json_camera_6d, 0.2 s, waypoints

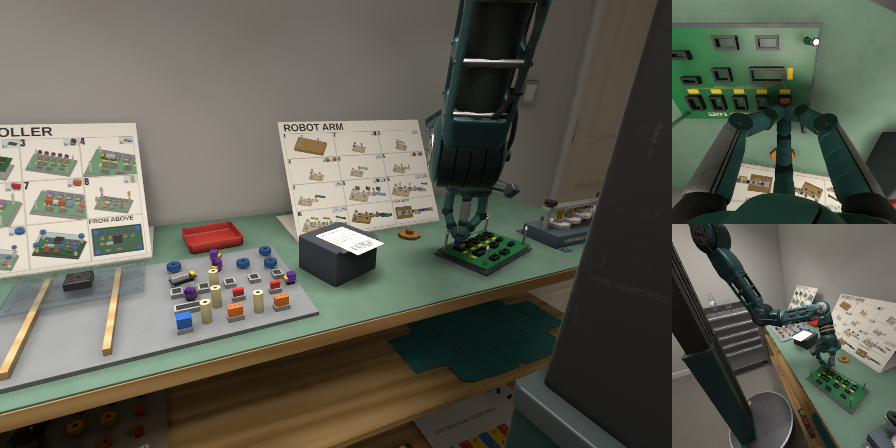R 277 20 822, -3 93 37, -98 4 -18, 0, tips 0 -8 154, 6 4 153, -7 4 154. Base. Camera 365, 3 -93 -36
{"arm": {"position": [0.277, 0.020, 0.822], "rotation": [0.184, 0.367, -0.912, -0.983, 0.041, -0.181], "gripper": 0.000, "thumb": [0.000, -0.008, 0.154], "index": [0.006, 0.004, 0.153], "middle": [-0.007, 0.004, 0.154]}, "base": [0.000, 0.000, 0.000]}

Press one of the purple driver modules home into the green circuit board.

{"arm": {"position": [0.277, 0.030, 0.826], "rotation": [0.184, 0.364, -0.913, -0.983, 0.039, -0.182], "gripper": 0.000, "thumb": [0.000, -0.002, 0.151], "index": [0.001, 0.000, 0.149], "middle": [0.000, 0.000, 0.150]}, "base": [0.000, 0.000, 0.000]}
